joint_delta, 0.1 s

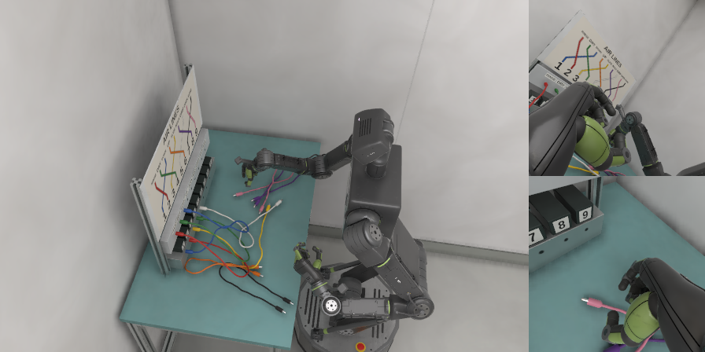R joints 29 13 -24 105 -4 -110 91, 522 -184 86, 21 29 -93, 41 -89 -18, 20, tips 17 23 107, 17 72 107, 7 44 74, -10 40 66, -21 40 59. L joints -48 14 28 134 143 -62 -30, 209 181 249, 8 -99 9, -87 -11 -49, 17, tips 17 -25 106, 17 -69 108, 6 -44 75, -10 -40 66, -21 -39 59. Torso joints 455. Base. Camera 171 1127 1746, 13 -63 -77, -98 -18 -2

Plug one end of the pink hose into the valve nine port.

R496501496498496510501499t500501499i500499500m500500500l500500500 L500500500500500500500501t500500500i500500500m500500500l500500499
